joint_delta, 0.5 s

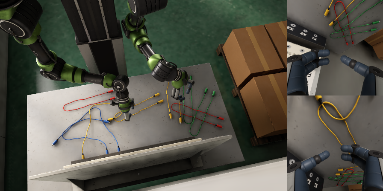R joints -67 -10 102 -40 -77 -89, 291 96 930, 8 19 -98, -96 27 -2, 25, tips 0 -21 130, 12 21 130, -12 20 130. L joints 13 -31 141 -47 -92 -71, 319 380 1101, 46 26 -85, -49 87 0, 24, tips 0 21 129, 12 -20 131, -12 -20 131. Torso joints 807. Base. Camera 694 88 2153, -37 8 -93, 19 98 0

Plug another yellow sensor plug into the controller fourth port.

R408580422554596376501t500500500i500500500m500501500 L500500500500500500501t500500500i500500500m500500500
